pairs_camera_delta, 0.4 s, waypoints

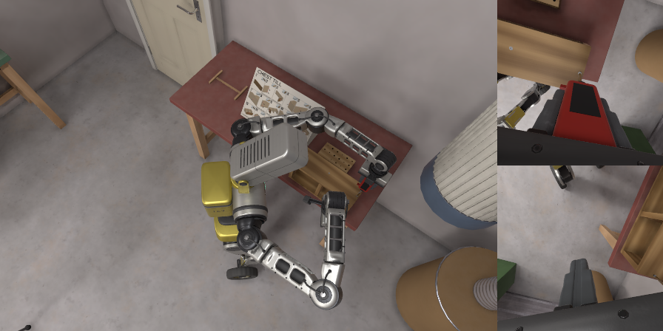R 287 206 1259, 2 44 90, 15 -89 43, 0. L 490 73 1357, 2 43 90, 79 54 -28, 42. Base. Camera 1580, -2 -43 -90

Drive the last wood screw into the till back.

R: position x=+2 y=+0 z=+1 rotation rx=+0.0 ry=-0.1 rz=+0.1 | L: position x=+1 y=+8 z=+17 rotation rx=+0.3 ry=-0.1 rz=+0.9 grip=-10 | base forward=+0 left=+0 turn_left=+0.0
